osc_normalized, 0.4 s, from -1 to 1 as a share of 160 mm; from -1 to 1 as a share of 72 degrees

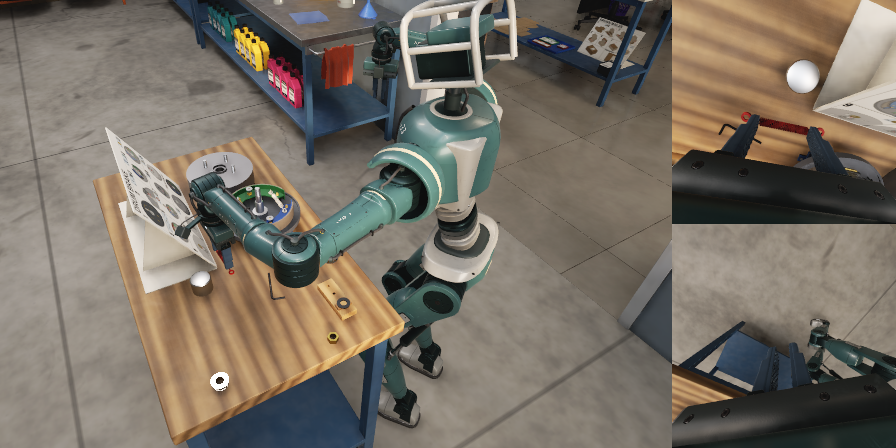R 385 -359 205, 0 0 -100, -97 -26 0, 16. L 415 451 104, 0 0 -100, 90 -44 0, 67. Base. Camera -245 1022 947, 37 -65 -67, -86 -51 1

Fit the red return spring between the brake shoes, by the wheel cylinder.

[0.000, 0.000, 0.000, 0.000, 0.000, 0.000, 0.71, 0.250, -0.511, 0.056, 0.000, 0.000, -0.023, -0.03, 0.000, 0.000, 0.000]
